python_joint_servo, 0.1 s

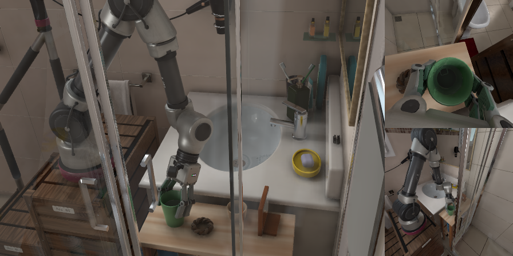R joints -7 28 144 -42 33 -12, 577 -180 16, -24 -39 -89, -87 50 1, 69. Camera 926 -1038 878, -25 80 -54, 96 25 -7
arm.servo_j([-0.130, 0.483, 2.519, -0.730, 0.572, -0.218])
arm.gripper.move(0.069)

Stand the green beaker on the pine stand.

arm.servo_j([-0.129, 0.488, 2.520, -0.735, 0.567, -0.213])
arm.gripper.move(0.094)
